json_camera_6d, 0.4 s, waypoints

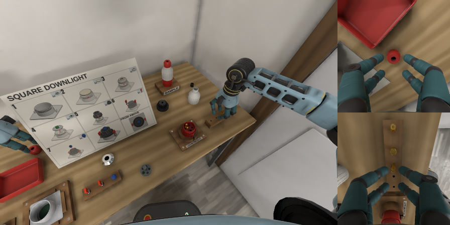R 229 1 626, -1 61 80, 51 68 -52, 18, tips 19 -17 131, 19 17 132, -19 16 131, -19 -17 131. L -549 122 533, 0 61 80, -97 -19 14, 35, tips 18 26 131, 19 -26 131, -19 -26 131, -19 26 131. Base. Head -6 53. Camera 1324, 0 -60 -80
{"right": {"position": [0.229, 0.001, 0.626], "rotation": [0.858, -0.406, 0.314, 0.514, 0.685, -0.517], "gripper": 0.018, "thumb": [0.019, -0.017, 0.131], "index": [0.019, 0.017, 0.132], "middle": [-0.019, 0.016, 0.131], "ring": [-0.019, -0.017, 0.131]}, "left": {"position": [-0.549, 0.122, 0.533], "rotation": [-0.233, 0.773, -0.590, -0.973, -0.186, 0.139], "gripper": 0.035, "thumb": [0.018, 0.026, 0.131], "index": [0.019, -0.026, 0.131], "middle": [-0.019, -0.026, 0.131], "ring": [-0.019, 0.026, 0.131]}, "base": [0.000, 0.000, 0.000], "head": [-0.100, 0.919]}

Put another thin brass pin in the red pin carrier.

{"right": {"position": [0.229, 0.001, 0.626], "rotation": [0.858, -0.406, 0.314, 0.513, 0.685, -0.517], "gripper": 0.003, "thumb": [0.019, -0.009, 0.131], "index": [0.019, 0.009, 0.131], "middle": [-0.019, 0.010, 0.131], "ring": [-0.019, -0.011, 0.131]}, "left": {"position": [-0.549, 0.122, 0.533], "rotation": [-0.233, 0.773, -0.590, -0.973, -0.187, 0.139], "gripper": 0.035, "thumb": [0.018, 0.026, 0.131], "index": [0.019, -0.025, 0.131], "middle": [-0.019, -0.026, 0.131], "ring": [-0.019, 0.026, 0.131]}, "base": [0.000, 0.000, 0.000], "head": [-0.100, 0.920]}
